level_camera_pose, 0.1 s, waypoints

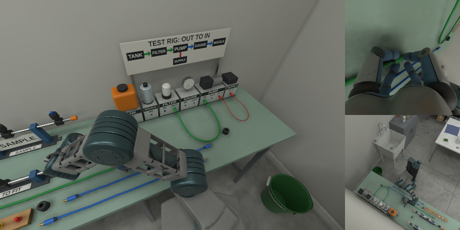R -159 608 305, 63 74 24, 74 -47 -47, 23, tips 0 -24 156, 17 0 154, 0 19 154, -23 0 157. Base. Head -4 47. Camera 635, 0 73 68, 100 0 0
R460652326563574524574453453023t500500500i500500500m500500500r500500500 B500500500 E500500

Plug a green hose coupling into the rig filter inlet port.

R461647329562575524574453453016t500503499m500499500r507500497 E496497
